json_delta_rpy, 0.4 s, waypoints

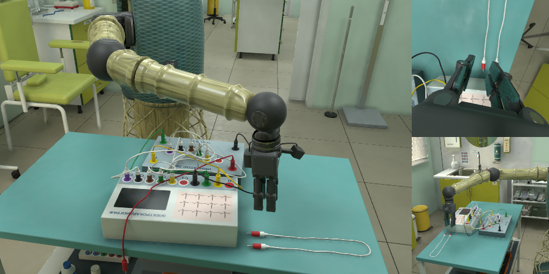R 960 104 111, 4 8 -100, 87 -50 -1, 34. Camera 1601 -224 664, -85 23 -48, 25 97 2

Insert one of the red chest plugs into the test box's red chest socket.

{"arm": {"position": {"x": 15.9, "y": 10.5, "z": -37.8}, "rotation": {"roll": -4.7, "pitch": 2.2, "yaw": 10.6}}}
